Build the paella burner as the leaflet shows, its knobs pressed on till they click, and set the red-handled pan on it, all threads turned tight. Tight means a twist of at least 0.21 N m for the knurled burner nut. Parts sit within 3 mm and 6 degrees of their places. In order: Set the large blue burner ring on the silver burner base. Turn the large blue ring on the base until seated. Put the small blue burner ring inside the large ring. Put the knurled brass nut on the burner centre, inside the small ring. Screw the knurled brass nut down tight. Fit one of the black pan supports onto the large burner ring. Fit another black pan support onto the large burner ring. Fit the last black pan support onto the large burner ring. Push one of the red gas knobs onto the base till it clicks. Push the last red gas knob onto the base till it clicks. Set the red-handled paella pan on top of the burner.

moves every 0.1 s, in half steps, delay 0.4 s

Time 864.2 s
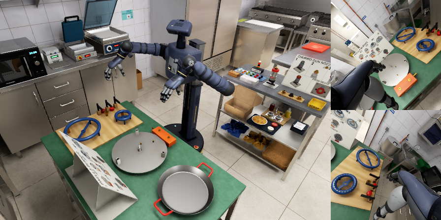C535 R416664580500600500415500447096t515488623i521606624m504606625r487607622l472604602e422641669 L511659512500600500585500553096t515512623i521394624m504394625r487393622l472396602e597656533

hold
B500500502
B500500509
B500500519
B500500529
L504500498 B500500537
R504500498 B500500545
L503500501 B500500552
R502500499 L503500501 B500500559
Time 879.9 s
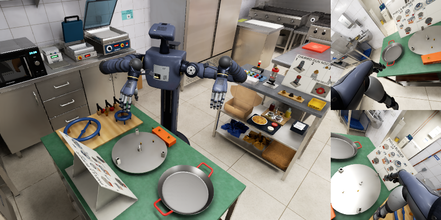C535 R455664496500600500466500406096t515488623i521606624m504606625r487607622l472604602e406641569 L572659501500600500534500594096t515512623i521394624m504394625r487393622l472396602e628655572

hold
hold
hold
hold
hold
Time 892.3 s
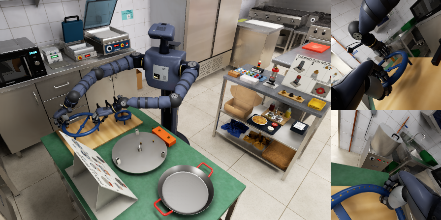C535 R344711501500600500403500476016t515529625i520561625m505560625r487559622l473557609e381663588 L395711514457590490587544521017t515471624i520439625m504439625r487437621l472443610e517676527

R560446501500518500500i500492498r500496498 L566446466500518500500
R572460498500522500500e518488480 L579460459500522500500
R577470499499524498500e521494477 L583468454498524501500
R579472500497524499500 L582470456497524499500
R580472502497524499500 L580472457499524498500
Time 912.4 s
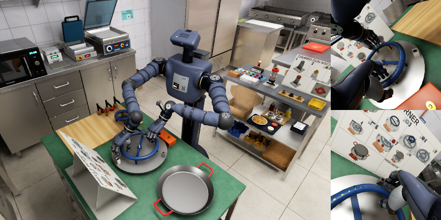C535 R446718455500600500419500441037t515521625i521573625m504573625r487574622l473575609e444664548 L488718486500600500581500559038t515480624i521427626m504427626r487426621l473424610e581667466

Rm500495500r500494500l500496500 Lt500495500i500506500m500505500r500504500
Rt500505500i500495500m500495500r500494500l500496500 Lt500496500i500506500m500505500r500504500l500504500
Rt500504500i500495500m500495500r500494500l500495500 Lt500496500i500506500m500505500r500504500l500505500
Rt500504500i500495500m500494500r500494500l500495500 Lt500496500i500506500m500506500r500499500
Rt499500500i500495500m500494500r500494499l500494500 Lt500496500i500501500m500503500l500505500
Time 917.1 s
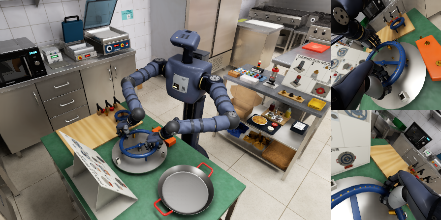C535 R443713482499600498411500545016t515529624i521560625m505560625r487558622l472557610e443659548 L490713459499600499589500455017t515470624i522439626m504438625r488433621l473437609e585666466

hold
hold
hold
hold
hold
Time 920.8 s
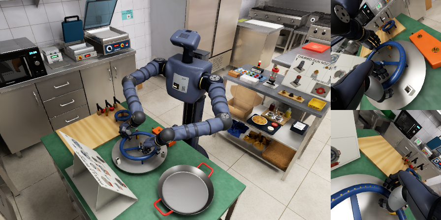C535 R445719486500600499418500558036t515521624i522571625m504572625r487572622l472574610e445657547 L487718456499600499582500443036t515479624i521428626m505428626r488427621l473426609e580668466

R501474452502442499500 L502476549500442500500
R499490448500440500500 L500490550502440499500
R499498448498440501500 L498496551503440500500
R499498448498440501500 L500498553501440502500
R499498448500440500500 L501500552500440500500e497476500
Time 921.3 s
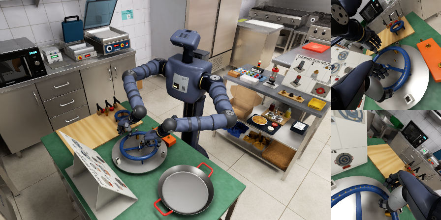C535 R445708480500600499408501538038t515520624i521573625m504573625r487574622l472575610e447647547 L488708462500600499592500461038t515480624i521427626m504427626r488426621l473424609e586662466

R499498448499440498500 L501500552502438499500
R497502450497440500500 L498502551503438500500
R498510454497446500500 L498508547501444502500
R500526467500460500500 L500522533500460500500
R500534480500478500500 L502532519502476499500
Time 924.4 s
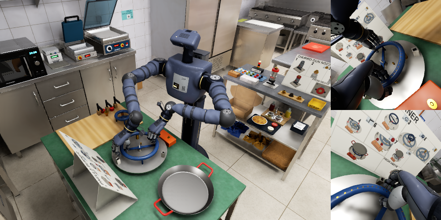C535 R445718455500600500418500443025t515527624i521567625m504566625r487565622l472569610e446653547 L488718485500600500583500556022t515472624i521435626m504435626r488432621l473432609e582662466

Ri500495500m500499500r500494500l501493500 L501502502t502480493i499513496m500508497r500503499l500502499
Ri500495500r500499499l501493499 L502502503500498500500t502478492m500506498r500504498l500503499
Ri500495500m500501499l500493499 Lt502478492r500503499
Rt501510498i499497499m500496499r501497499l500499500 Ll500501500
Rt501517495i499493497m500494498r501498499 Lt502479493m500506498l500502500
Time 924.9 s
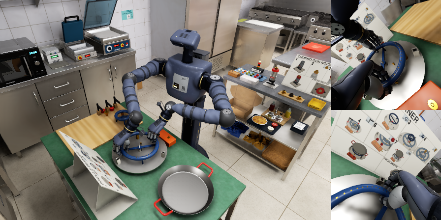C535 R445718455500600500418500443019t515527625i521562625m504560626r487558622l472561610e446653547 L488717485500600500583500556019t515472625i521438625m504437625r487434622l473437610e582662466

Rt501517495m500494498
Ri500492497r500497499
Rt502517495i500490496m500494497r500497499
Rt502519494i499489496m501493497 L503502500
R501496502t502520493r501496499 L503500500e500492500
R501488502 L503492500
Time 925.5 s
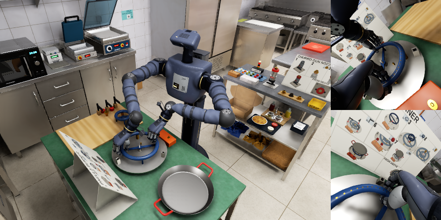C535 R445718455500600500418500443015t515530624i521560625m504560626r487558622l473556609e446653547 L488717486500600499583500556018t515471624i521438625m504437626r487434622l473436609e582662466

R501478502m500493497 L501482502
R501472502 L501474502
R501474502 L501474502
R501482502 L501484502
hold
hold
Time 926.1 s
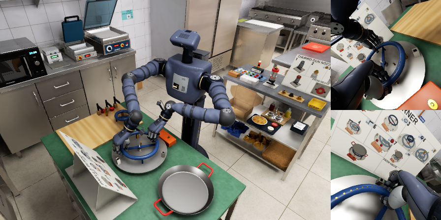C535 R445716455500600500418500443015t515530624i521560625m504559625r488557622l473556609e445652547 L488716485500600500583500556018t515471624i521438625m504437626r487434622l473437609e582660466

Lr501504499l499502500
hold
hold
R501496502499502498500
R500496503
hold
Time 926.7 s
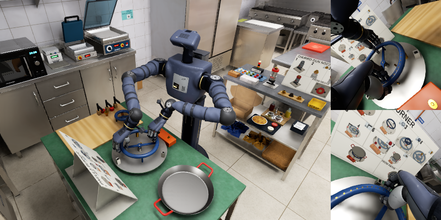C535 R445714455500600500418500443015t515530624i521560625m504559625r488557622l473556609e445650547 L488713485500600500582500557018t515471624i521438625m504437626r488434622l473437610e582659466

Ri500490496r500495498
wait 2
R496496511500512500500 L507496492500512500500
R490496520500526500500 L512496483500524500500
R488496527500532500500 L515496476499528498500
R489496528500532500500 L514496475499532498500
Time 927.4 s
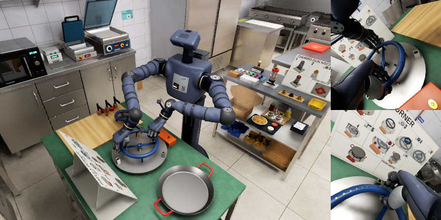C535 R445714455500600500418500443015t515530624i521560625m504559625r487557622l473556609e445650547 L488713485500600500583500557019t515471624i521438625m504437626r488434622l472438610e582659466

R488496531499534498500 L511496474500532500500
R491496532499534498500 L510496473500532500500
R494496532500534500500 L507496472500532500500
R496498531500534500500e502500499 L506496471499532498500e514490502
R498498531499534498500e498500501 L504496472499532498500e507492502
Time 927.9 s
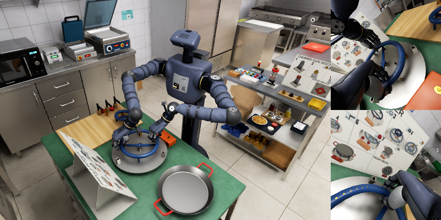C535 R442713460500600500408500462014t515530624i521560625m504559625r487557622l473556609e445649548 L490713481501600499593500538018t515471624i521438625m504437626r488435622l472438610e590658466

R500498533499534498500e498500501 L501496472500534500500e503498500
R500498533500534500500 L500496473500534500500i500510497r500504498l500502500
R504498532500534500500 L498496471497532500500
R506496531500534500500 L497498472497532500500
R506498531498534501500 L494498472500532500500
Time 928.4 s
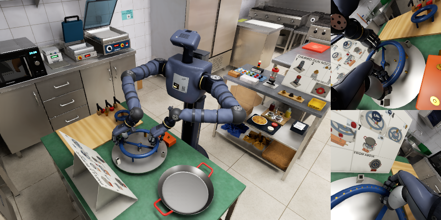C535 R440713468501600498400501493014t515530624i521560625m504559625r487557622l473556609e444649548 L492713473501600498600499508018t515471624i521438625m504437626r488435622l472438610e595657467

R508498531497534500500 L492496473500532500500i500509497m500505498r500502499l500502499
R510498530499532498500t502520494i499491497m500493497r501495498 L491496474499532498500
R512498526499528498500 L492496479499530498500
R510498520500524500500 L492496483498524501500t503478493l500499500
R507496512500514500500 L494498492498512501500
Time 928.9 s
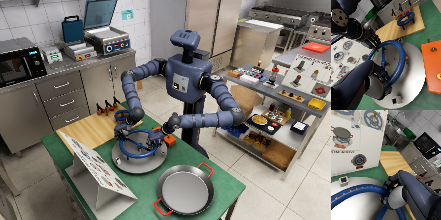C535 R441713478500600497404501527014t515530624i521560625m504559625r487557622l473556609e443649548 L491713464500600497596499473019t515472624i521439625m504437626r488435621l472439610e591660466

hold
L501496502
hold
hold
R502502499 L501500502
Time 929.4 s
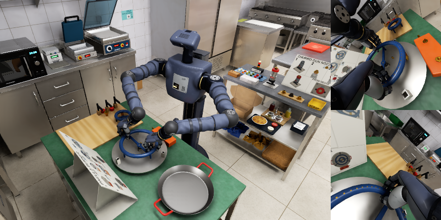C535 R443714483499600496411501546014t515530624i521560625m503559625r487557622l473556609e443650548 L489713459499600497589499454019t515471624i522438625m504437626r488435621l473440609e586662466

R502506499 L500506503
R500508500 L500508503
R500508500 L500508503499498498500
R501510502499500498500 L500508503
R501510502 L500508503e500494500
R501508502 L501508502
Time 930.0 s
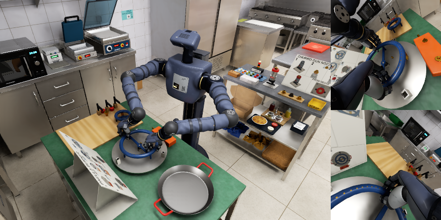C535 R443714483500600496411501546014t515530624i521560625m503559625r487557622l473556609e444651548 L489713459499600496589499454019t515472624i522438625m504437626r488435621l473440609e586662466

R501508502 L501508502
R503506500 L501506502
hold
hold
R500500500500500500500t501514496i500493498m501494498r501496498 L500500503t502483495i499507498m500504499r500501500
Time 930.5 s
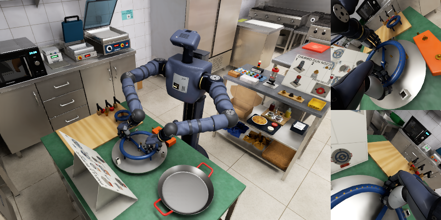C535 R443718483500600496411502545014t515530624i521560625m503559625r487557622l473556609e443653548 L489717459500600496589498455019t515471624i522438625m504437626r488435621l473440609e586663466

Rt500505499i500498499m500498499r500498499 Lt501494499i500502500m500501500
Rt500499500i500501500m500501500r500501500l500501500 Lt500501500i500499500m500499500r500499500l500499500
Rt500498500i500502500m500502500r500502500l500503500 Lt500502500i500498500m500498500r500498500l500497500
Rt500497500i500503500m500503500r500503500l500504500 L500500500t500503500i500496500m500496500r500496500l500496500
R501500502t500496500i500504500m500504500r500504500l500505500 Lt500503500i500495500m500495500r500495500l500495500
Rt500493500i500509500m500511500r500513500l499515500 Lt500506500i500492500m500492500r500493500l500489500
Ri500508500r500510500 Lt500504500r500496501l500490500
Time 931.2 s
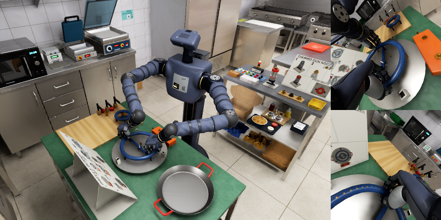C535 R443719482500600496411502545017t515529624i521561625m503561625r487558622l473557609e444653548 L489717459500600496589498455022t515474625i522438626m504436626r488435621l473439609e586663466

Rr500509500l500511500 Lt500502500
Ll500497500
R500496500i500501500 L500496500
R500476500 L500476500
R500450500 L500452500
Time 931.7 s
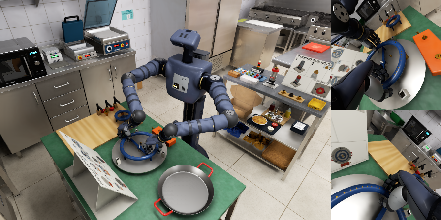C535 R443719483500600496411502545033t515522624i521570625m504570625r487569622l472570610e444653548 L489717459500600496589498455035t515479625i521429626m504428626r488427621l473428609e586663466

R498426501t500501500 L501428502
R500414503 L501416502
R501424502e506450505 L501426502
R500446500e511454502 L498448501
R500472500 L498474501
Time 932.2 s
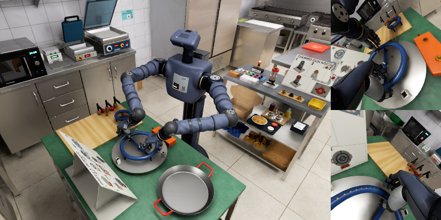C535 R443713482500600496411502545037t515521624i521572625m504573626r487573622l472575610e443650548 L489712459500600496589498455037t515479625i521428626m504427626r488427622l473425609e586661466

hold
L499500498
hold
hold
L501500502
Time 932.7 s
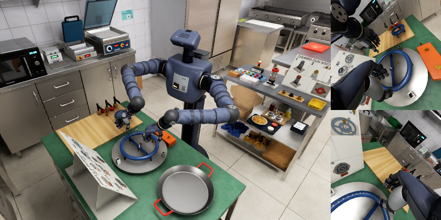C535 R443697483500600496411502545036t515522624i521572625m504573626r487573622l472575610e445639550 L489696459500600496589498455037t515479625i521428626m504427626r488427622l473425609e586655466

R500500500
R499502498
hold
R500500500
hold
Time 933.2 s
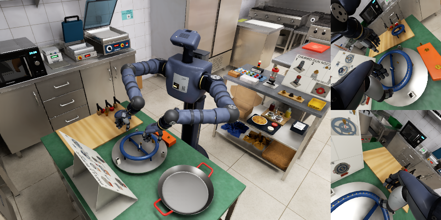C535 R443697483500600496411502545036t515522624i521572625m504573626r487573622l472575610e445639550 L489696459500600496589498455037t515479625i521428626m504427626r488427622l473425609e586655466

hold
Lt500501500i500496500
Lt500514501i500481499m500490500r500496500l500499500
Lt499534498i500461493m500472497r500485500l499489499
Lt500547488i500454486m500454489r500463495l498475495
Lt499540484i499462483m501459486r500455488l497464486
Lt498525484i500479487r500460483l498466481
Lt501512490m500486491r500477487l500479484
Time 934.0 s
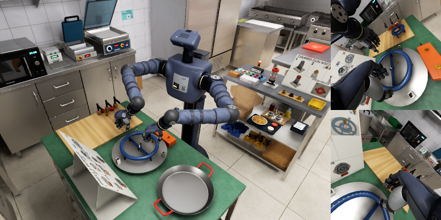C535 R443697482500600496411502545036t515522624i521572625m504573626r487573622l472575610e445639550 L489696459500600496589498455053t515487626i522416625m504421626r488425622l473424609e586655466

Li500497498l501490491
Lt502502498l500495494
Lr500499499l499496495 B500500496
Ll499496495 B500500484
B500500467
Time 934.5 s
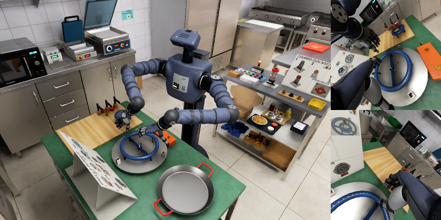C535 R443697482500600496411502545036t515522624i521572625m504573626r487573622l472575610e445639550 L489696459500600496589498455096t514535608i521371607m504373610r488371606l470381590e586655466

R495500504 L495500504 B500500452
L493500504l499498497 B500500441
R496500504 B500500434
L499498501 B500500432
B500500435
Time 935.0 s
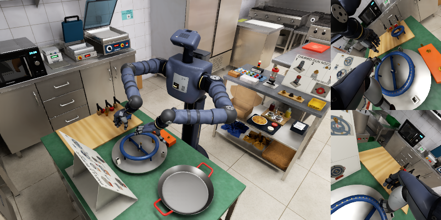C535 R436697489500600496414502551036t515522624i521572625m504573626r487573622l472575610e441639559 L481696463499600496586498449096t515536607i521370607m504370609r487369604l470377586e574655463

L502498501 B500500443
B500500455
B500500470
L504500498 B500500487
R506498494 L506500494
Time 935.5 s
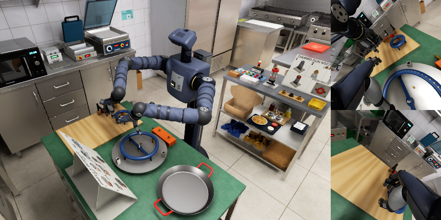C535 R414697517499600496427502569036t515522624i521572625m504573626r487573622l472575610e435639581 L452696481499600496573498432096t515536607i521370607m504370608r487369604l470377586e547655460

hold
R501500498
hold
L498500503
hold
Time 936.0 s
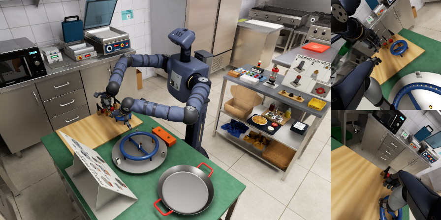C535 R408697529499600496434502575036t515522624i521572625m504573626r487573622l472575610e435639591 L442696491499600496566498425096t515536607i521370607m504370608r487369604l470377586e534655460

hold
hold
hold
R502494527500490500500 L496504514500494500500t500497503i500505504m500503503r500503503l501501502
R506490555500478500500 L492508528500486500500t500498501i500502502m500501501r500505504
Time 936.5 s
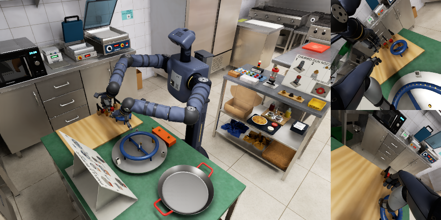C535 R408697529499600496434502575036t515522624i521572625m504573626r487573622l472575610e435639591 L442696491499600496566498425096t515536607i521370607m504370608r487369604l470377586e534655460

R507482586500468500500e463458604 L491510546500476500500t500494504i500505503m500502501r500504504
R509478608502460501500e471442625 L488514558502470501500t500497502i500501500m500501500
R514476620503454499500e478448641 L486518566502466501500t500496503i500504502m500502501
R516476621503452499500 L484520570502462501500t500501501i500500501m500502503
R514476620503454499500 L483520571502462501500t500498501i500501501m500501500
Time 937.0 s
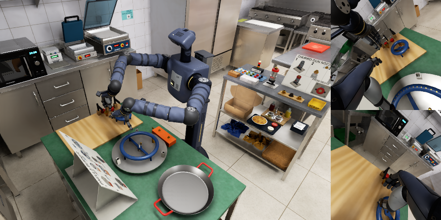C535 R409696537499600496426502567036t515522624i521572625m504573626r487573622l472575610e429634605 L441698494499600496572498430096t515534608i521373610m504372610r488373608l471379588e534655461

R514478620503454499500 L482522573502462501500t500492505i500504503m500503501
R514478620503452499500 L482520573502460501500t500501500i501500500m500501501
R514478620503452499500 L483520571502460501500i500499499e445484530
R513476622503454499500 L483520571502460501500t500505497e439490536
R513476622503454499500 L483520571502460501500
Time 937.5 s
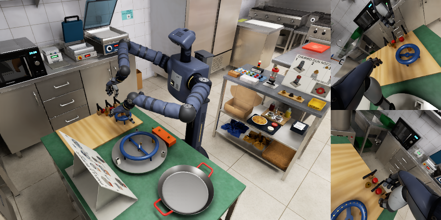C535 R411690566499600496406500535036t515522624i521572625m504573626r487573622l472575610e426626637 L438702510500600497589499454096t515531611i521375611m504374612r488374609l471379588e529652462

R514478620503454499500 L484522572503460499500
R514478620503454499500 L484522570503460499500
R513478618502454501500 L485520563502464501500
R511480609502456501500 L487516553502470501500
R509484585503466499500 L491510539502478501500e462502540
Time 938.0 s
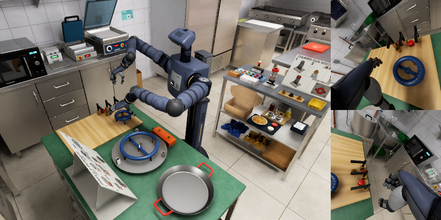C535 R416683602500600498401500486036t515522624i521572625m504573626r487573622l472575610e444642691 L432709532500600498600500494096t515531611i521376611m504375613r488374609l471379588e510651473

R507490558503476499500 L494508525500486500500
R502494527503488499500 L497504512500494500500
R500498507 L499502502500498500500
hold
hold
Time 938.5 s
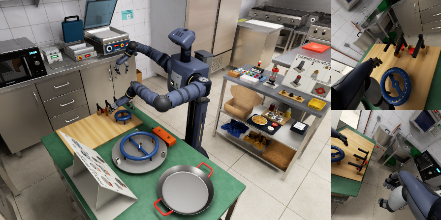C535 R419678630500600499413499451036t515522624i521572625m504573626r487573622l472575610e467668709 L429713547500600500598500521096t515531611i521375611m504375613r488374609l471379588e498653485

L500516500
L501532498
L501540498
L499538497
L500534500
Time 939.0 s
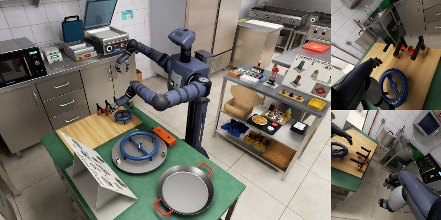C535 R419677632500600500414500449036t515522624i521572625m504573626r487573622l472575610e467668709 L428714547500600500597500523096t515531611i521375611m504375613r488374609l471379588e497654486

L502528501
L502516501
hold
hold
Lt500496502i500502502m500504503r500505504l501502503
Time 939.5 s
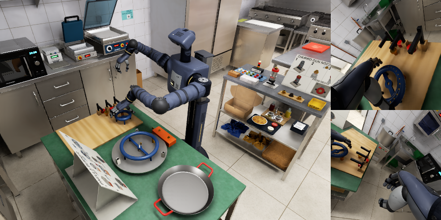C535 R419677632500600500414500449036t515522624i521572625m504573626r487573622l472575610e467668709 L428723547500600500597500523096t515531611i521375611m504375613r488374609l471379588e497659486

Lt500495503i500503503m500505504r500506504l501503503
Li500504503m500505504r500506504l501504504
Lt500502500i500504504m500505504r500505504l500505505
Lt500504498i500504504m500505504r500504503l500506505
Li500505503m500505503r500505503
Li500508504m500506503r500506503l500505504
